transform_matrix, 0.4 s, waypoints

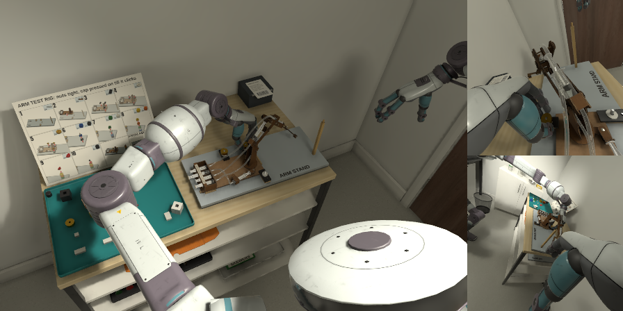R 804 -448 223, 0 1 -100, 9 100 1, 119, tips 21 -14 152, 30 130 154, 6 130 155. L 871 71 62, -15 -12 -98, -64 76 1, 22, tips 22 -33 153, 33 -76 153, 8 -76 153. Base. Camera -36 240 1015, 66 -9 -75, -10 -99 4
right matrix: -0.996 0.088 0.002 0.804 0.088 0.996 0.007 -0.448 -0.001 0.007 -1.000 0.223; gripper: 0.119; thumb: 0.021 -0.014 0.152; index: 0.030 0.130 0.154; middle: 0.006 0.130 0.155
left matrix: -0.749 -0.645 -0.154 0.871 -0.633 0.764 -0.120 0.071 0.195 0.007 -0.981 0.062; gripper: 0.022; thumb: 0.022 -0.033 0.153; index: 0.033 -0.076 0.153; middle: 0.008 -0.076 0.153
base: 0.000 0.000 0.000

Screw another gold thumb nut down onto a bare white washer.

right matrix: -0.996 0.089 0.002 0.804 0.089 0.996 0.007 -0.450 -0.001 0.007 -1.000 0.222
left matrix: -0.360 -0.930 -0.070 0.870 -0.912 0.367 -0.185 0.070 0.198 -0.003 -0.980 0.062; gripper: 0.006; thumb: 0.021 -0.035 0.153; index: 0.034 -0.079 0.155; middle: 0.009 -0.077 0.155
